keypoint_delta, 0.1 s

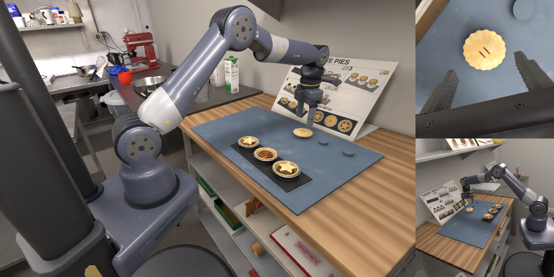R 345 349 715, -1 100 -1, 3 -1 -100, 79. Base. Camera 437, -5 49 87, 100 9 0

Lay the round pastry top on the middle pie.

R502500501502500500502500500
